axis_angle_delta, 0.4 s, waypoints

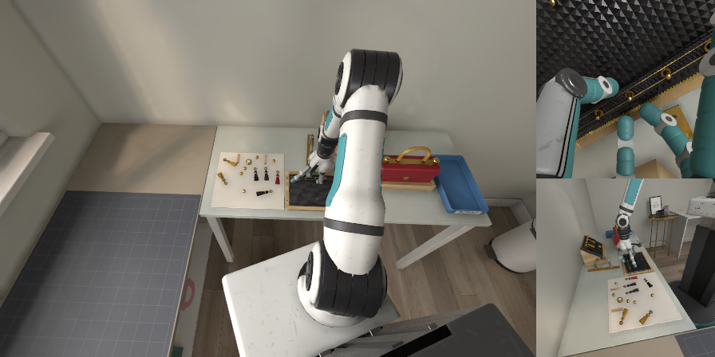R 508 -244 37, 0 0 -100, 93 -37 0, 31, tips 0 -25 146, 108 -35 134, 14 19 147, -14 19 147, -111 -36 131. Camera 9 161 924, 52 -19 -83, -34 -94 0

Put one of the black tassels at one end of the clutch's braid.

position: 0.0 0.0 0.2; rotation: 0.34 0.17 0.93 0.4; gripper: 3.4; thumb: 0.0 0.0 0.0; index: 0.5 -0.2 -0.4; middle: 0.1 0.1 0.0; ring: -0.1 0.1 0.0; little: -0.2 -0.1 -0.2
